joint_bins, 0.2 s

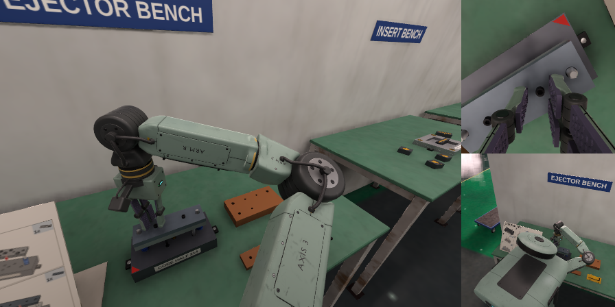R joints 51 107 -63 119 -62 104 -82, 585 79 135, 1 0 -100, 39 92 0, 21. Torso joints 590. Base. Camera 243 -24 496, 84 -24 -49, -27 -96 0

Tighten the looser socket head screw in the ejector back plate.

129 130 126 129 129 124 43 43 127 128 128 128
